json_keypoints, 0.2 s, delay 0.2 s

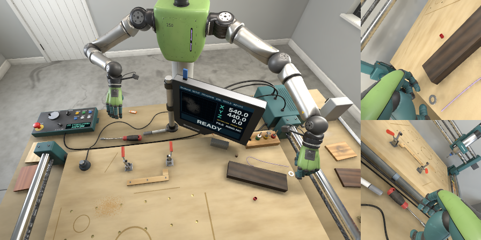R 498 -257 142, 9 -12 -99, 96 28 5, 46, tips 15 16 124, 21 77 125, 4 77 125, -12 78 122, -27 80 110. L 669 609 107, 1 14 -99, -99 16 1, 17, tips 17 -23 106, 17 -68 107, 6 -43 73, -10 -40 65, -21 -39 59. Camera 1066 164 884, -60 -10 -79, -16 99 -1
{"right": {"points": [487.7, -242.1, 260.3, 466.7, -266.0, 139.9, 530.1, -247.6, 143.4], "thumb": [14.8, 16.0, 124.0], "index": [21.1, 76.9, 125.3], "middle": [3.7, 77.2, 124.8], "ring": [-12.5, 77.7, 121.9], "little": [-27.3, 80.1, 109.5]}, "left": {"points": [667.5, 592.1, 226.2, 650.6, 611.7, 107.5, 687.5, 605.9, 107.2], "thumb": [16.7, -23.1, 106.0], "index": [17.4, -67.7, 106.9], "middle": [5.8, -43.2, 72.9], "ring": [-9.6, -40.3, 64.9], "little": [-21.3, -39.0, 58.5]}}

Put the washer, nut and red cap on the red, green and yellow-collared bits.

{"right": {"points": [488.0, -242.1, 260.3, 466.7, -266.0, 140.0, 530.4, -247.5, 143.4], "thumb": [14.8, 15.9, 124.0], "index": [21.1, 77.5, 125.2], "middle": [3.7, 77.2, 124.7], "ring": [-12.5, 77.9, 122.0], "little": [-27.1, 79.4, 109.2]}, "left": {"points": [667.8, 591.9, 224.3, 649.6, 611.8, 105.7, 688.8, 605.6, 105.3], "thumb": [17.0, -22.5, 106.5], "index": [16.8, -71.4, 107.5], "middle": [5.8, -43.2, 74.9], "ring": [-10.5, -40.3, 65.9], "little": [-21.2, -39.2, 60.2]}}
